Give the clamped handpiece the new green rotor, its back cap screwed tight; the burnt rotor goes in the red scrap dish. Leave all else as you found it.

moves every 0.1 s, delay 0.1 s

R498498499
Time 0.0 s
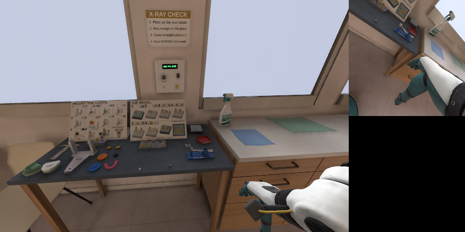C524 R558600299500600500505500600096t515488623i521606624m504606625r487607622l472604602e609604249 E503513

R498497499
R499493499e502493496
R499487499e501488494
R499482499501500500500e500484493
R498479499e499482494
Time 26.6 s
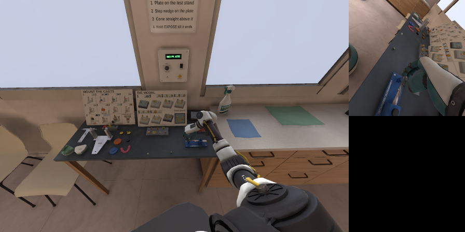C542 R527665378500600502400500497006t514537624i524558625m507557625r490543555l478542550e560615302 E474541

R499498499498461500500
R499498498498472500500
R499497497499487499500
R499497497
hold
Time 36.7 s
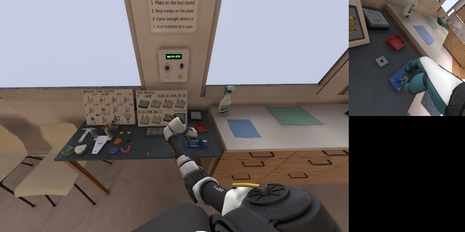C542 R527665377499600500596501529016t515531624i524562625m506563626r490541564l479539559e525625289 E474541

R499497499499553499500r500499501
R500497499499548499500
R501496499500536500500r500500501
R500497498500518500500i499501500
hold
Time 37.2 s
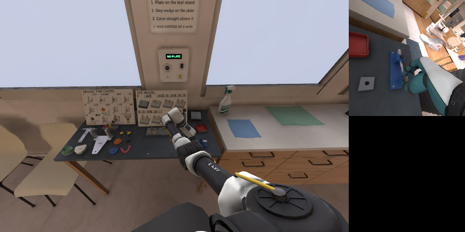C542 R527665377500600501587501450016t515531624i524562625m506563625r490540566l479539560e517606310 E474541

hold
hold
R500498498500498500500t500503500i500496500m500496500
hold
R500498498500497500500t500503500i500495500m500496500
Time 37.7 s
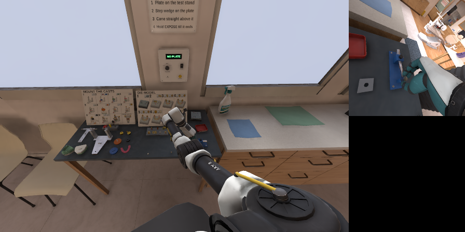C542 R527665377500600500586500450014t515532624i523561625m506561625r490540566l479539560e517605311 E474541

R500498499500495500500t500498500i500495500m500496500
R499498498500493500500i500499500m500496500
R499498498500488500500t500501500i500499500m500501500
R499498499500472500500t500506499i500497499m500499499r500500499l500500499
R499499499501456500500t501510498i499494498m500497498r500500497l500500497
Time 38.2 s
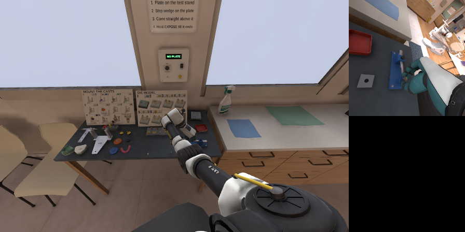C542 R527665377499600500593500464011t515532624i524559626m506559625r490540566l479539560e517608308 E474541

R499499498501447500500i499495498
R500498498500445500500i499495498m500495498r500500497l501500497
R500498498500443500500t500507498r500500497l501501498
R500498498501443500500i499494498l501501498
R500498498501444500500m500497499r500500497l500500498
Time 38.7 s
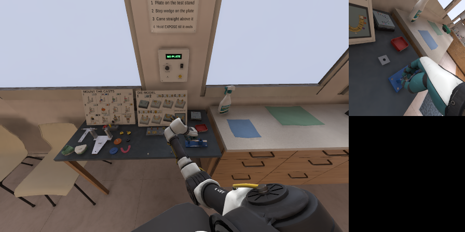C542 R527665377499600499581501558008t516535624i524558625m506558625r490540561l479540555e526627287 E474541

R500498498501443500500
R500498499501443500500t499507498r500501497l500500498
R500498499501444501500
R500498499500445501500
R500498499500447501500r500501498l500501498
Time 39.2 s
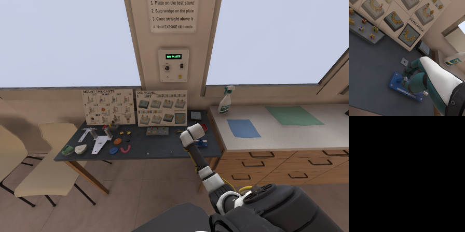C542 R527665377501600500492500600008t516535624i524557625m507558625r490541558l479540553e548632277 E474541

R500498499500449501500
R500498499500450501500
R500498499499450501500m499496498r499501499l500501499
R500498499499451501500
R500498499499451501500
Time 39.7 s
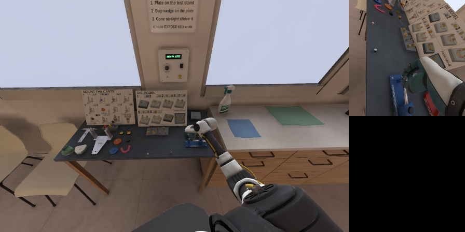C542 R527665377501600501415501553008t515535624i524557625m506558625r490542556l478542551e566623287 E474541

R500498500499450501500
R500498500499450501500
R500498500499453501500
R499498500499458500500
R499497499499463500500
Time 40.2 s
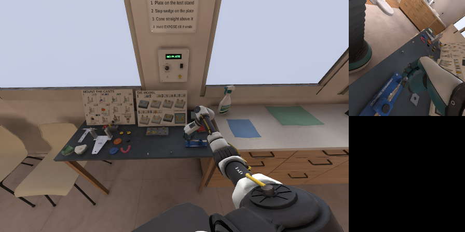C542 R527665377500600501405500468007t515535624i524557625m506558624r490542556l478542550e554611308 E474541

R499497498499476500500
hold
hold
hold
Rt500504499i499498500m500498500
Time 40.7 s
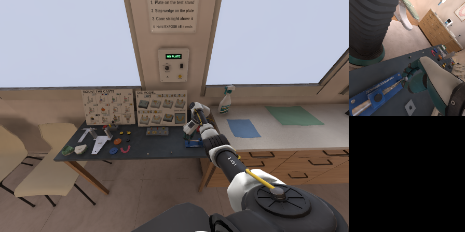C542 R527665377500600500418499443007t515535624i524557625m506558624r490542556l478542550e544603317 E474541

R499497499500502500500t500501500i500499500m500499500
R499497499500506500500t500498500i500502500m500502500
R500498499501512500500t500497500i500503500m500503500
R501499499501525499500
R501499498500537499500t500499500
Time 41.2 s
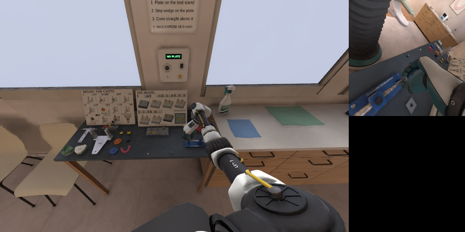C542 R527665377500600500411500455013t516532624i524560626m506560625r490542556l478542550e547605314 E474541

R500498497500544500500i500500499
R499498497500549501500t500501500
R499498497500551501500
R499499497501551501500
R499499498501550501500i500502501r500500501l500500501
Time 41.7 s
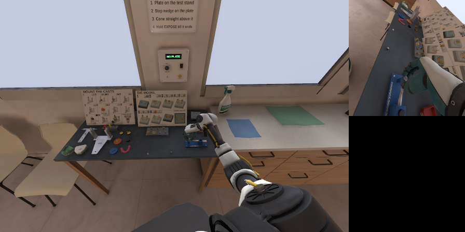C542 R527665377501600499407501537014t516532624i524561625m506561625r490542556l478542550e565618295 E474541

R498499499501550500500
R498499499500550500500i500501500m500500499
R499499499500550499500
R499499499500551499500
R499499499500553499500
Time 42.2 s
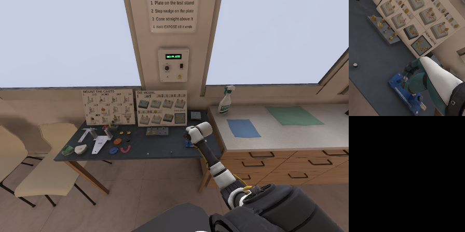C542 R527664377499600499472500596014t516532624i524562625m506561624r490542557l478542551e559629279 E474541

R499499500500555499500
R499499500500557498500
R498499500499557498500t500499500m500500501r500500502l501499502
R498499500499557498500m500501501r500500504l500499503
R499499500499557498500r500499504l501498505
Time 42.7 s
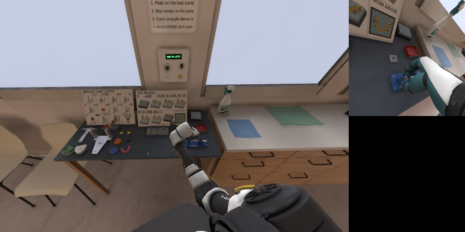C542 R527665377498600500567501574015t516532624i524562625m506561625r490542558l478541553e534631280 E474541

R499498500500557499500m501501500r500497504
R499498500499557499500i499501500r500498504l500500503
R499497499499555499500r500499504l500500502
R500496499499551499500
R500497498499545499500
